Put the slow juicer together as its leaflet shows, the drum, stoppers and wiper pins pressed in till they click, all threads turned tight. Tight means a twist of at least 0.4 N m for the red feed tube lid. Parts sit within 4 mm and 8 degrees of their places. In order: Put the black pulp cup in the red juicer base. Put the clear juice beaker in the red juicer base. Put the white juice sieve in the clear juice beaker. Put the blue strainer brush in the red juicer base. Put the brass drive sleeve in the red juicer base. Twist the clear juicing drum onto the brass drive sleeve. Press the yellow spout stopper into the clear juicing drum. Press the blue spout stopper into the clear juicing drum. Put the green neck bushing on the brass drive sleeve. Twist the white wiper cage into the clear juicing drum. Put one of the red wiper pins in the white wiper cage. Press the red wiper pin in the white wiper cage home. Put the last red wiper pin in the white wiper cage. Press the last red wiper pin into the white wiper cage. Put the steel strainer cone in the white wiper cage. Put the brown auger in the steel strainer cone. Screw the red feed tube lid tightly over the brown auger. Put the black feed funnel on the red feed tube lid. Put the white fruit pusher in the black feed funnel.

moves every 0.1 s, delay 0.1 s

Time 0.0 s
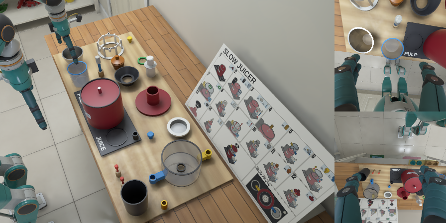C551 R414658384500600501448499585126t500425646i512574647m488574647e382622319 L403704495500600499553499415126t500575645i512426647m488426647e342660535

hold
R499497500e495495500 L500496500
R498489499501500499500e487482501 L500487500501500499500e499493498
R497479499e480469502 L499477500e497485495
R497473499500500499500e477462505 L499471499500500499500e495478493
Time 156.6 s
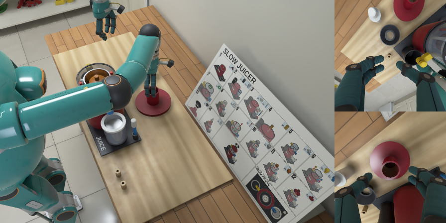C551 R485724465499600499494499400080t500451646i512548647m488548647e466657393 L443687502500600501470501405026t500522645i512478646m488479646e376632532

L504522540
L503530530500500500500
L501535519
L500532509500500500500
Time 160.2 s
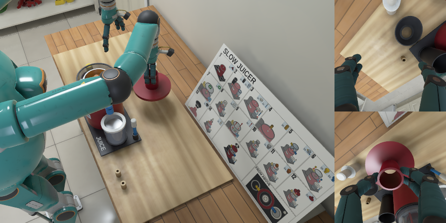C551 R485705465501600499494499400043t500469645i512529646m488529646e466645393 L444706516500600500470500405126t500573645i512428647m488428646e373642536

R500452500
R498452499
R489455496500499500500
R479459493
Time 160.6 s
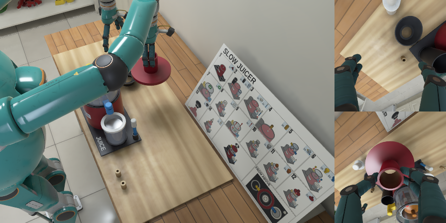C551 R485684464501600499494499400043t500469645i512529646m488529647e464634393 L444706517500600500470500405126t500573645i512428647m488428646e373642536

R469469489
R461480486
R456489484
R455494484
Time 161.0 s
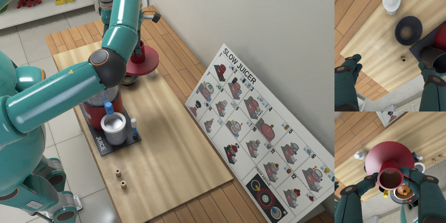C551 R470672459501600499495499400043t500469645i512529646m488529647e466629385 L444706516500600500470500405126t500573645i512428647m488428646e373642536

R454497484
R454498484
R456500485499500500500e500492493
R460503487
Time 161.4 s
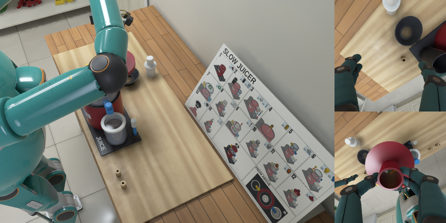C551 R447671450501600499495499400043t500469645i512529646m488529647e467626380 L444706516500600500470500405126t500573645i512428647m488428646e373642536

R471510491
R484513495
R494509498
R498503500
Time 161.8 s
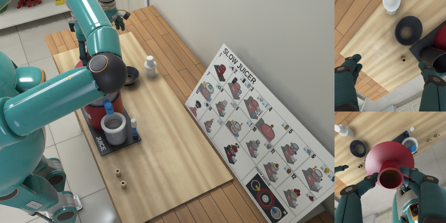C551 R439675447501600498495498400043t500469645i512529646m488529647e467627380 L444706516500600500470500405126t500573645i512428647m488428646e373642536

hold
R500500500
hold
hold
R499504500500500501500
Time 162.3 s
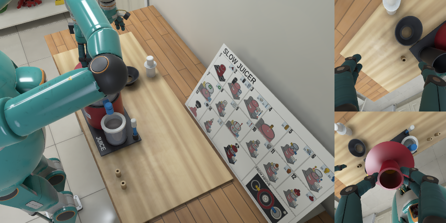C551 R439675447501600498495498400043t500469645i512529646m488529647e467627380 L444706516500600500470500405126t500573645i512428647m488428646e373642536

R499509500499500501500
R499509500499500501500
R500506500
R500504500
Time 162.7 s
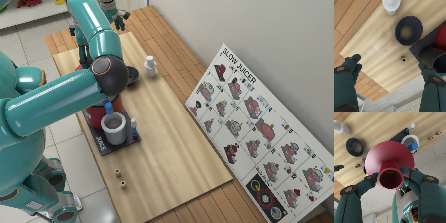C551 R438678447499600498495498400043t500469645i512529646m488529647e468629380 L444706516500600500470500405126t500573645i512428647m488428646e373642536

R500504500
R500503500
R500502500
R499503500
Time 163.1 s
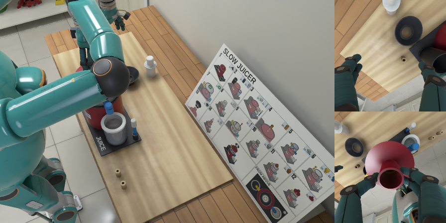C551 R439680447499600498495498400043t500469645i512529646m488529647e468630380 L444706516500600500470500405126t500573645i512428647m488428646e373642536

hold
hold
R500502500500519500500
R500502500500539500500
R500502500500548500500
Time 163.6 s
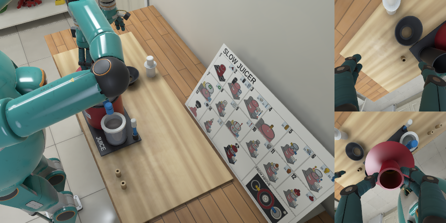C551 R439680447498600498459498409043t500469645i512529646m488529647e468628379 L444706516499600500470500405126t500573645i512428647m488428646e373642536

R500502500500551500500
R500502500500551500500
R500502500500547500500
R500502500500539500500
